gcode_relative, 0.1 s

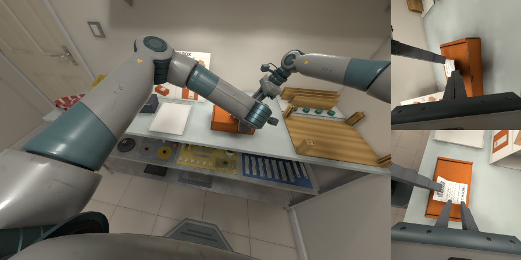R 723 -163 960, -1 42 -91, 100 2 0, 27. L 656 -116 951, 74 1 -67, -67 -1 -74, 0. Base. Head 10 48. Camera 134 12 1395, 66 12 -75, 17 -98 0

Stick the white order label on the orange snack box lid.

T1 G91 G1 X-0.1 Y10.4 Z-2.5
T2 G91 G1 X0.0 Y0.0 Z0.0 A0.0 B0.0 C0.0 S0.0
